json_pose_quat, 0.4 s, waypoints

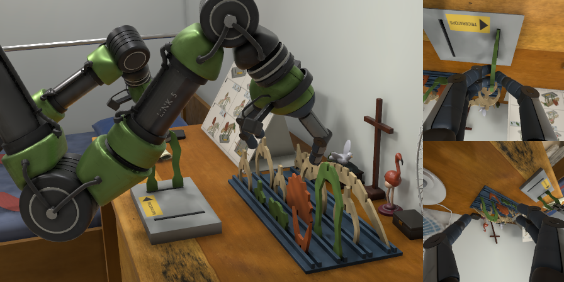R 537 -297 292, 22 46 -86, -68 70 20, 80, tips 0 -49 145, 12 48 147, -12 48 147. L 449 225 158, 29 -7 -96, 4 100 -6, 1, tips 0 9 145, 12 -9 147, -12 -9 147. Base. Camera 206 -1095 593, 25 91 -32, 96 -28 -4
{"right": {"position": [0.537, -0.297, 0.292], "rotation": [0.193, -0.338, 0.903, 0.184], "gripper": 0.080, "thumb": [0.000, -0.049, 0.145], "index": [0.012, 0.048, 0.147], "middle": [-0.012, 0.048, 0.147]}, "left": {"position": [0.449, 0.225, 0.158], "rotation": [0.145, 0.015, 0.989, -0.031], "gripper": 0.001, "thumb": [0.000, 0.009, 0.145], "index": [0.012, -0.009, 0.147], "middle": [-0.012, -0.009, 0.147]}, "base": [0.000, 0.000, 0.000]}

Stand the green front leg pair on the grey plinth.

{"right": {"rotation": [0.193, -0.337, 0.903, 0.185], "thumb": [0.000, -0.049, 0.146]}, "left": {"position": [0.449, 0.225, 0.144], "gripper": 0.000, "thumb": [0.000, -0.002, 0.141], "index": [0.012, 0.002, 0.142], "middle": [-0.012, 0.002, 0.142]}}
